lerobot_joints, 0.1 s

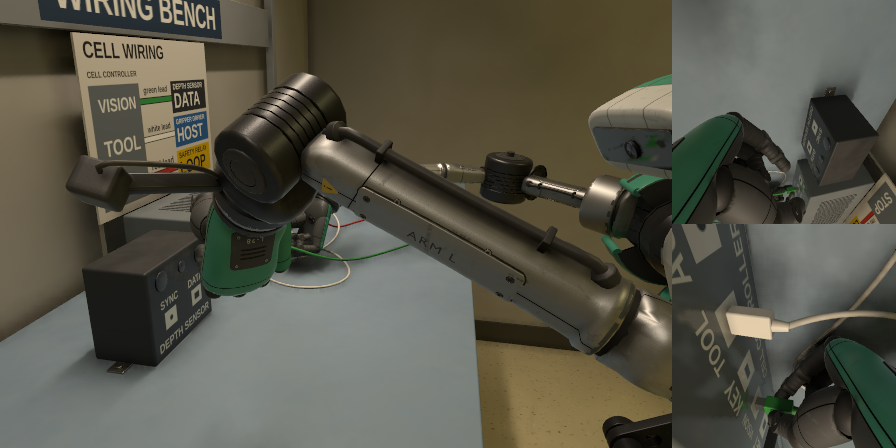R joints 120 39 -94 64 -57 50 -34, 795 -127 52, 63 78 -5, -8 -1 -100, 0, tips 14 37 124, 16 59 126, 7 45 63, -10 43 56, -22 42 51. L joints 141 59 -96 71 128 -72 146, 703 279 216, 65 -76 -5, 5 -2 100, 15, tips 15 -25 124, 15 -69 126, 7 -43 74, -10 -40 66, -22 -39 60. Torso joints 77. Base. Camera 473 700 370, 21 -93 -30, -97 -22 0
{"right_j1.pos": 119.5, "right_j2.pos": 38.6, "right_j3.pos": -94.0, "right_j4.pos": 63.8, "right_j5.pos": -56.9, "right_j6.pos": 50.4, "right_j7.pos": -33.8, "right_grip.pos": 0, "right_thumb_x.pos": 14.1, "right_thumb_y.pos": 37.0, "right_thumb_z.pos": 124.0, "right_index_x.pos": 15.6, "right_index_y.pos": 59.0, "right_index_z.pos": 125.8, "right_middle_x.pos": 6.9, "right_middle_y.pos": 45.0, "right_middle_z.pos": 63.1, "right_ring_x.pos": -9.9, "right_ring_y.pos": 43.2, "right_ring_z.pos": 55.8, "right_little_x.pos": -22.3, "right_little_y.pos": 41.9, "right_little_z.pos": 50.8, "left_j1.pos": 141.1, "left_j2.pos": 58.8, "left_j3.pos": -96.1, "left_j4.pos": 71.1, "left_j5.pos": 128.2, "left_j6.pos": -71.6, "left_j7.pos": 145.7, "left_grip.pos": 16, "left_thumb_x.pos": 14.6, "left_thumb_y.pos": -25.4, "left_thumb_z.pos": 124.5, "left_index_x.pos": 15.4, "left_index_y.pos": -68.6, "left_index_z.pos": 125.7, "left_middle_x.pos": 6.5, "left_middle_y.pos": -43.1, "left_middle_z.pos": 74.1, "left_ring_x.pos": -9.7, "left_ring_y.pos": -40.0, "left_ring_z.pos": 66.1, "left_little_x.pos": -21.7, "left_little_y.pos": -39.1, "left_little_z.pos": 59.5, "t1.pos": 77.2, "forward.pos": 0.0, "left.pos": 0.0, "turn_left.pos": 0.0}

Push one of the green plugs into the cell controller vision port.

{"right_j1.pos": 119.0, "right_j2.pos": 38.1, "right_j3.pos": -93.4, "right_j4.pos": 62.6, "right_j5.pos": -56.3, "right_j6.pos": 50.4, "right_j7.pos": -34.8, "right_grip.pos": 0, "right_thumb_x.pos": 19.1, "right_thumb_y.pos": 69.0, "right_thumb_z.pos": 108.0, "right_index_x.pos": 22.6, "right_index_y.pos": 26.0, "right_index_z.pos": 107.8, "right_middle_x.pos": 6.8, "right_middle_y.pos": 45.0, "right_middle_z.pos": 63.0, "right_ring_x.pos": -10.0, "right_ring_y.pos": 43.4, "right_ring_z.pos": 55.6, "right_little_x.pos": -22.0, "right_little_y.pos": 41.9, "right_little_z.pos": 50.8, "left_j1.pos": 141.1, "left_j2.pos": 58.8, "left_j3.pos": -96.1, "left_j4.pos": 71.0, "left_j5.pos": 128.3, "left_j6.pos": -71.6, "left_j7.pos": 145.6, "left_grip.pos": 16, "left_thumb_x.pos": 14.8, "left_thumb_y.pos": -25.3, "left_thumb_z.pos": 124.5, "left_index_x.pos": 15.1, "left_index_y.pos": -69.1, "left_index_z.pos": 125.8, "left_middle_x.pos": 6.5, "left_middle_y.pos": -43.3, "left_middle_z.pos": 74.1, "left_ring_x.pos": -9.8, "left_ring_y.pos": -40.2, "left_ring_z.pos": 65.5, "left_little_x.pos": -21.5, "left_little_y.pos": -39.1, "left_little_z.pos": 59.7, "t1.pos": 77.2, "forward.pos": 0.0, "left.pos": 0.0, "turn_left.pos": 0.0}
